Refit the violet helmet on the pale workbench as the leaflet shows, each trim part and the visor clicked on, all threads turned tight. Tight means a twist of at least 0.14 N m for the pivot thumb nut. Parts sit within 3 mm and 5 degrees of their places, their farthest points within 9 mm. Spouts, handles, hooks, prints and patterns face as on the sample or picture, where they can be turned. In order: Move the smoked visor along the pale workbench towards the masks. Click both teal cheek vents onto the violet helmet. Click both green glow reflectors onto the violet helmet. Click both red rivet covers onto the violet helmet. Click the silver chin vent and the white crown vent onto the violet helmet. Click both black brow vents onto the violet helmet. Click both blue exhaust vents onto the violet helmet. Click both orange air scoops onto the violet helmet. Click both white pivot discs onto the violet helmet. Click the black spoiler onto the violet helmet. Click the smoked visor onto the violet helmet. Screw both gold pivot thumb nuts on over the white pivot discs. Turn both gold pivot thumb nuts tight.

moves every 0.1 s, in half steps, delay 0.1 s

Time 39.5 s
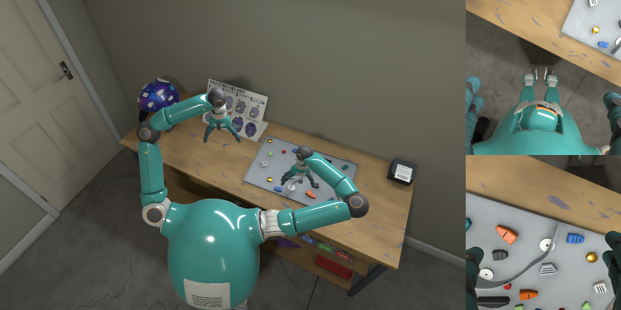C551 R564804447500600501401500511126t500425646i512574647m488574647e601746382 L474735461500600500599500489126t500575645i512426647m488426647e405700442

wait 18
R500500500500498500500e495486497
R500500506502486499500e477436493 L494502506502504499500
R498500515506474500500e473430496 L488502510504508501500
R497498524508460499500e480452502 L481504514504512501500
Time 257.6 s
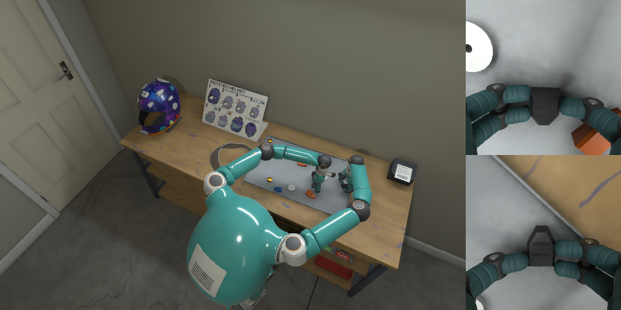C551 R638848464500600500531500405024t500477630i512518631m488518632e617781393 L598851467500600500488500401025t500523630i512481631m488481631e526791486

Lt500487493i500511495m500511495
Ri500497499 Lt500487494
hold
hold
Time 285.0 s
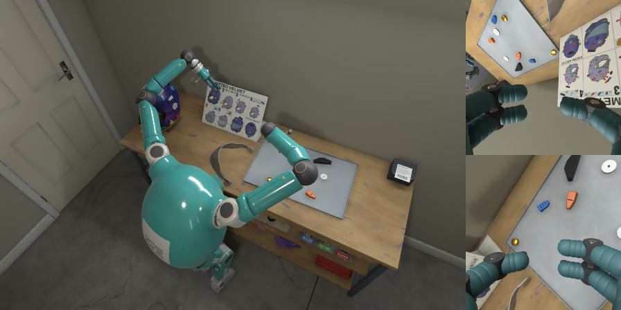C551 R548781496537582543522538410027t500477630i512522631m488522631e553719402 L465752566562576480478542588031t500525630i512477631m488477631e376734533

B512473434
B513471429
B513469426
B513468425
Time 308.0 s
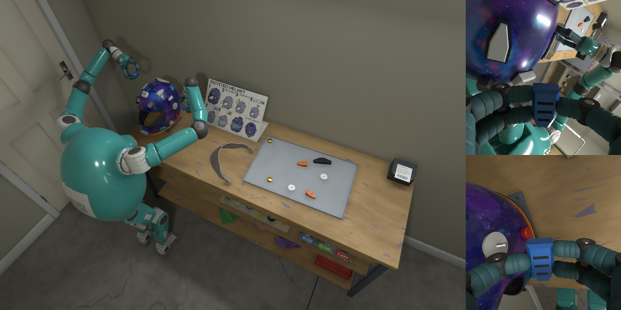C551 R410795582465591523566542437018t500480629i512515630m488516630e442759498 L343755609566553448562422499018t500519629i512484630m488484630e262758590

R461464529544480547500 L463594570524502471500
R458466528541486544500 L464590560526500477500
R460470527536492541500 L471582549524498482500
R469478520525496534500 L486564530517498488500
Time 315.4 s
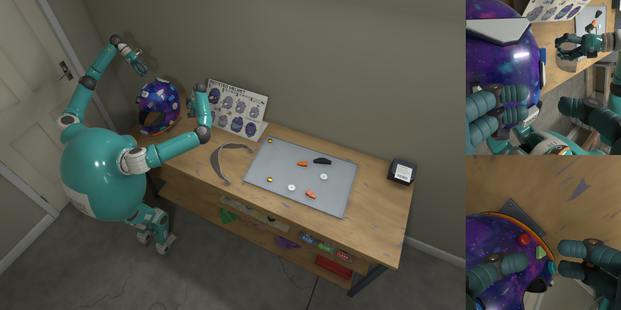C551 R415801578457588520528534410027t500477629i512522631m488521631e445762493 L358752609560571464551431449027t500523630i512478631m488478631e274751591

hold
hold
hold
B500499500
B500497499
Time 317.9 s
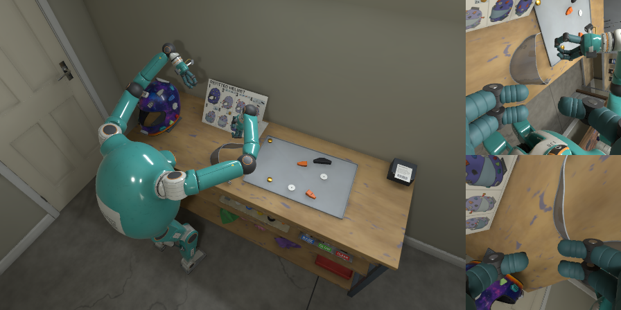C551 R485801534461588527512534407027t500477629i512522631m488521631e499762446 L433751574553571454542431441027t500523630i512478631m488478631e347751571

B504466486
B504468487
B504470488
B504473489
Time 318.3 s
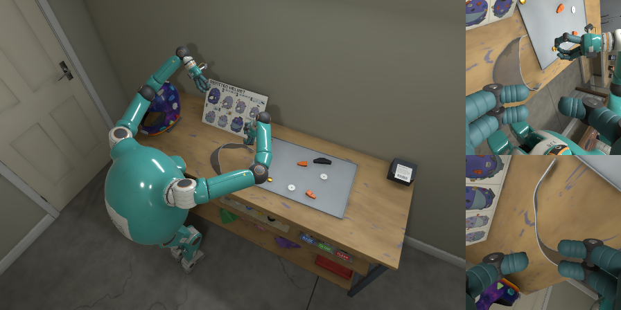C551 R503801520463588529508534406027t500477629i512522631m488521631e512762432 L453751562551571452539431439027t500523630i512478631m488478631e365751563

B503476490
B503479491
B502482492
B502485494
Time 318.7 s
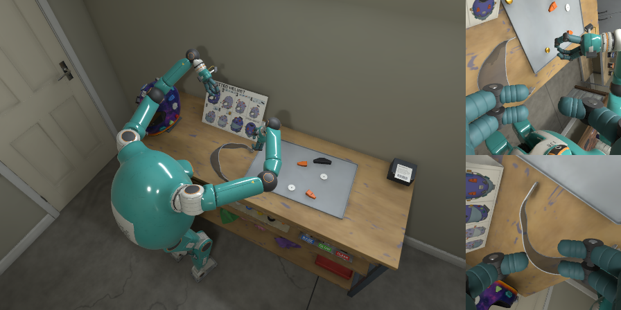C551 R514801511464588530505534406027t500477629i512522631m488521631e521762422 L465752555550571450537431438027t500523630i512478631m488478631e378751558

B502489495
B501492497
B500496498
B500498499
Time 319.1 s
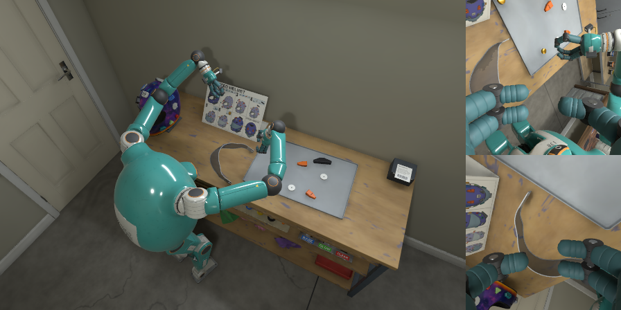C551 R519801506464588530504534406027t500477629i512522631m488521631e525762417 L471752551549571450537431438027t500523630i512478631m488478631e385751555

L498500501 B501497498
B503493497
B505489495
B507485493
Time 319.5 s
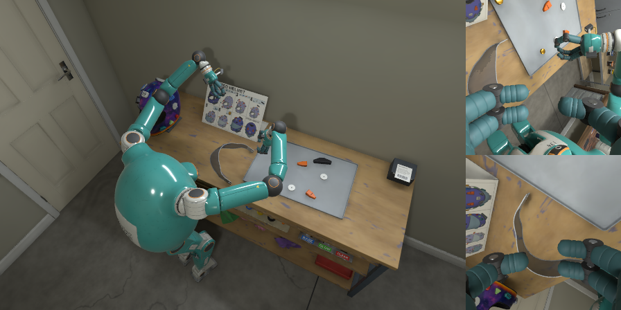C551 R520801505464588530503534406027t500477629i512522631m488521631e526762415 L472752550549571449536431438027t500523630i512478631m488478631e387751554

R502500499 B508481492
B509478490
B510476489
B511473487
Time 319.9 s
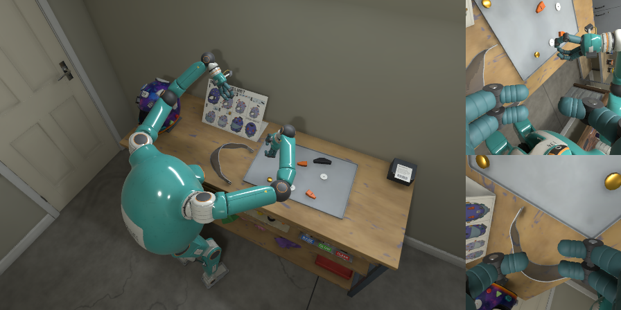C551 R530801499465588531501534406027t500477629i512522631m488521631e534762409 L483752545548571448535431437027t500523630i512478631m488478631e398751551

B512469486
B513467485
B514465484
B515464484
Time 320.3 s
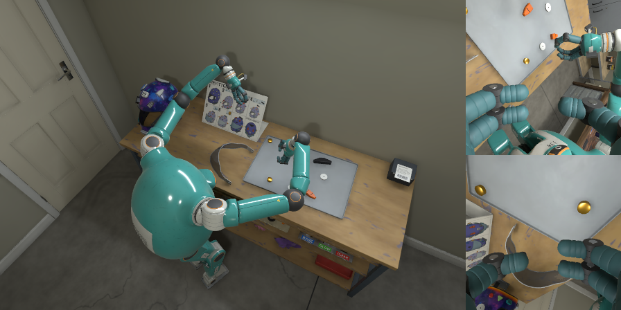C551 R546801488466588533497534406027t500477629i512522631m488521631e546762398 L501752536545571446532431435027t500523630i512478631m488478631e416751546

B515463483
B515462482
B515462482
B515462483
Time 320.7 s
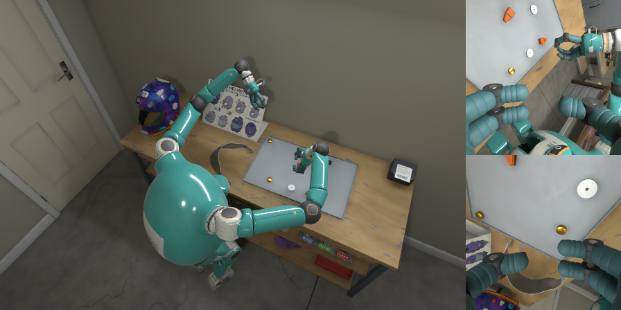C551 R565801473468588535492534406027t500477629i512522631m488521631e560762383 L523752524542571444529431434027t500523630i512478631m488478631e438751538

B515462483
B515463483
B515464483
B514466484
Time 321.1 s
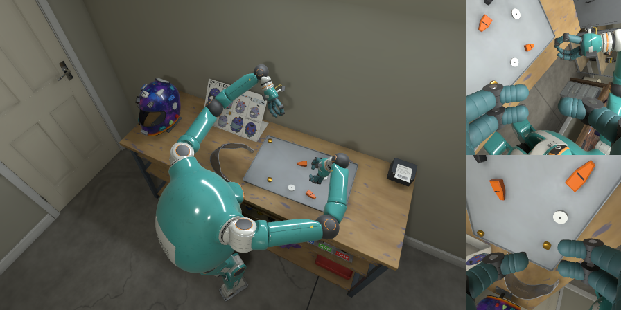C551 R586801455470588536487534407027t500477629i512522631m488521631e574762368 L547752508539571442525431432027t500523630i512478631m488478631e461751528

B513468485
B512470486
B511472488
B510475489
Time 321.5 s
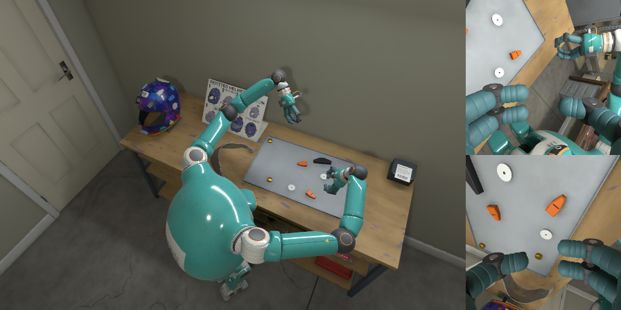C551 R601801441472588538482534408027t500477629i512522631m488521631e586762354 L564752495536571440521431431027t500523630i512478631m488478631e480751520

B509479490
B508482491
B506486493
B504489495
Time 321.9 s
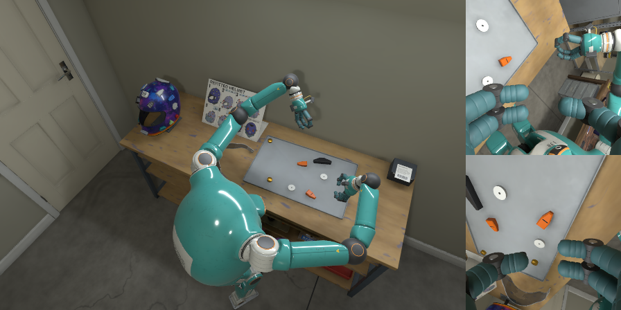C551 R610801432473588539480534408027t500477629i512522631m488521631e593762344 L575752487534571439519431430027t500523630i512478631m488478631e492751513

B503493497
hold
hold
hold
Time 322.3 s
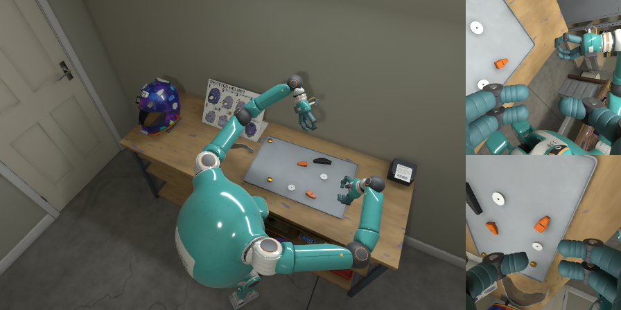C551 R613801429473588539479534408027t500477629i512522631m488521631e595762340 L578752484534571439519431430027t500523630i512478631m488478631e496751511

hold
hold
hold
hold
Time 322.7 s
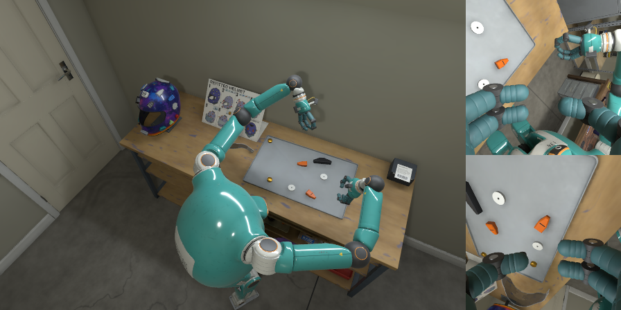C551 R613801429473588539479534408027t500477629i512522631m488521631e595762341 L578752485534571439519431430027t500523630i512478631m488478631e496751511

hold
R500508500 L501508502
R500528500499500503500e509526501 L505528503499500503500e505524509
R500550500497500505500e520552498 L508550504497500505500e509546520
R502562499e525568494 L505562503e509564529
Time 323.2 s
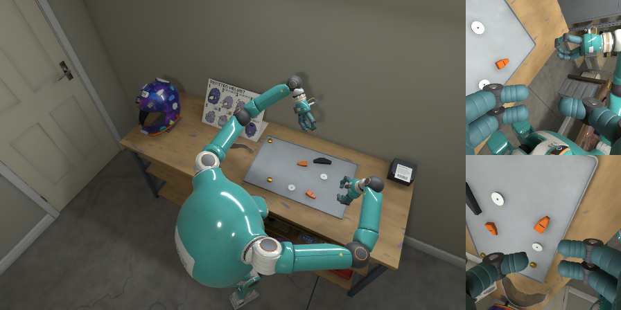C551 R612803429473588539479534408027t500477629i512522631m488521631e596764341 L578754485534571439519431430027t500523630i512478631m488478631e496752511

R503544501e522562491 L500544500e502560527
R500532500501500497500e518554492 L495530497e501550523
R499526498501500497500e517552493 L494528495501500497500e504548518
R499516498501500497500e515546495 L495516497501500496500e506540513
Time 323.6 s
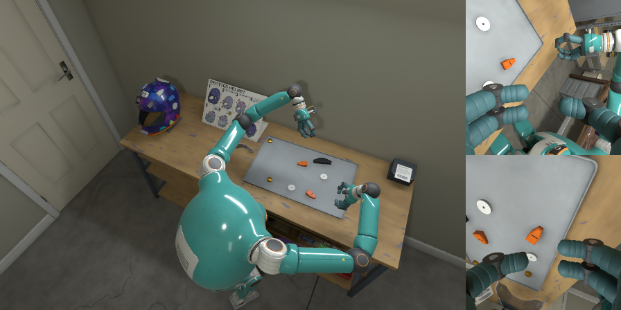C551 R613816429472588538478532408027t500477629i512522631m488521631e601779340 L579767485533571438521431431027t500523630i512478631m488478631e498766517

R500500500503500497500e510524497 L495498497501500496500e504520507
R500492500501500497500e504506499
hold
hold
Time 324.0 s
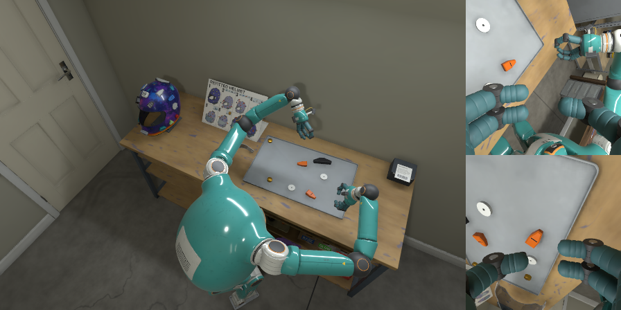C551 R613816429474588539479534408027t500477629i512522631m488521631e603784339 L578767485535571439519431430027t500523630i512478631m488478631e498771519

L503504501
Rt500498500i500503500m500503500 Lt500502500i500498500m500498500
R494508508494504502500t500494500i500507500m500507500 L503520503507502502500t500507500i500494500m500494500
R487514519489510504500 L509542508515506502500i500494500
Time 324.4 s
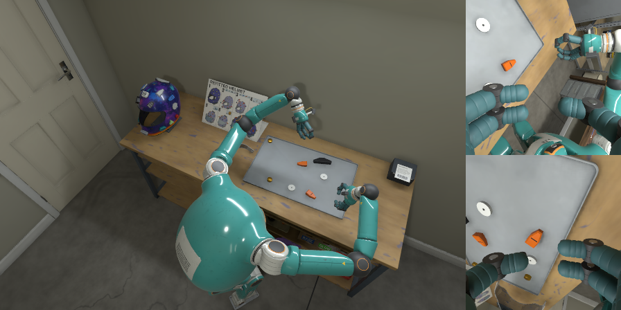C551 R613817429473588539479534408028t500477629i512522631m488522631e603785339 L578768485534571438519431431028t500523630i512478631m488478631e498771519

R478522530482516504500 L515570514522510504500
R470526539475522502500 L517592522531514505500
R463530543471526501500 L519606526536516508500
R458530547470530499500 L520612529538518507500
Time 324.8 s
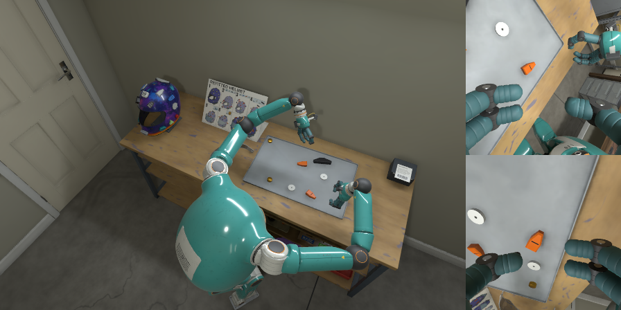C551 R608821435475592530468521408040t500471629i512528631m488528631e603784347 L581782488528581449515444419040t500529629i512472631m488472631e500774518

R456530547471532494500 L519614534538520509500
R454528546472532490500 L518614536539522511500
R453528544475532487500 L516612539540524513500
R455530544478532484500 L516610539538524515500
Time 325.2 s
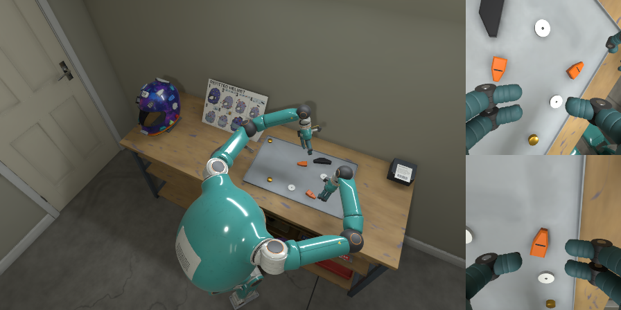C551 R599828445484598514447503415040t500471629i512528631m488528631e601783363 L584807496516594471504470405041t500530630i512472631m488472631e505778515

R460532538483530485500 L516604537534520514500
R463534530487526485500 L513596534529518512500
R475532520493518490500 L510576524521514508500
R487528511496508495500 L504556513514508506500
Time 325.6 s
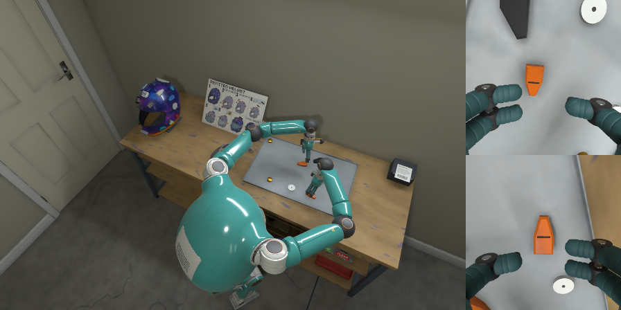C551 R591834452496600503431499427040t500471629i512528631m488528631e597782377 L587828503504600492491492401041t500530630i512472631m488472631e512783510

R495518504497504499500 L502532506
L501512502
hold
hold
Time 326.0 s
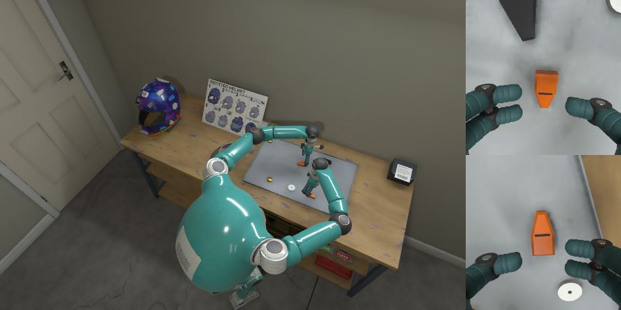C551 R588838454499600500426499432040t500471629i512528631m488528631e595784380 L588838506500600501486501401041t500530630i512472631m488472631e513785509

R502512499 L497516499
R502524499 L495534497
R501534497 L493542498500502500500
R501536497 L496538499
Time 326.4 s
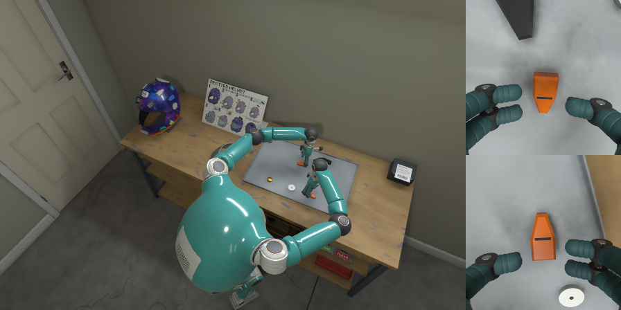C551 R589841454499600500427500432040t500471629i512528631m488528631e595785380 L587842506500600501486501401041t500530630i512472631m488472631e512787509

R500534500 L498534501
R500526500 L498528501
R500520500 L500520500
R500516500 L500514500
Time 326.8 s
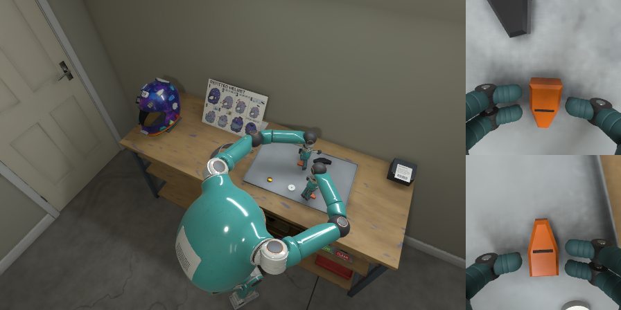C551 R589848454499600500427499432040t500471629i512528631m488528631e595789380 L586850506500600501485501401041t500530630i512472631m488472631e512791509

R500510500 L499510498
L499506498
R500502500 L500502500
L500502500
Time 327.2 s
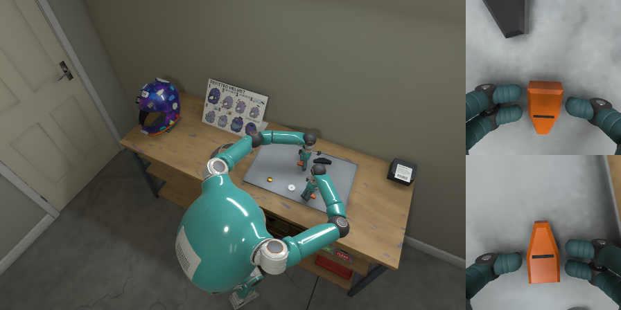C551 R589850454499600500427500432040t500471629i512528631m488528631e595790379 L586851506500600501485501401041t500530630i512472631m488472631e512792509

Lm500499500
hold
Rt500505500i500496500m500496500 Lt500494500i500504500m500504500
Rt500506500i500495500m500495500 Li500505500m500505500
Ri500495500m500495500 Li500505500m500505500
Ri500495500m500495500 Li500505500m500505500
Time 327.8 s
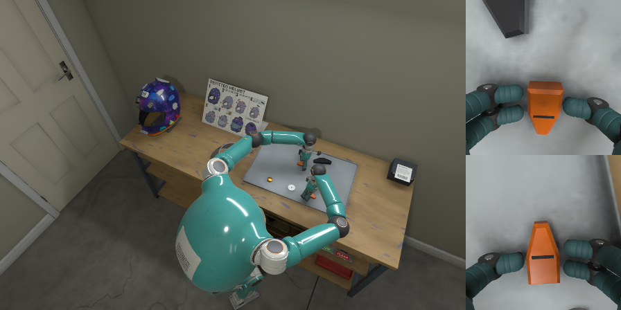C551 R589850454499600500427500432034t500474629i512526631m488526631e595790379 L586851506500600501485501401034t500526629i512474631m488475631e512792509

Ri500495500m500495500 Lt500498500i500505500m500505500
Rt500501500i500495500m500495500 Li500505500m500505500
Rt500497500i500495500m500500499 Lt500502500i500501500m500505500
Rt500499500i500499500m500499500 Lt500499499i500502499m500502499
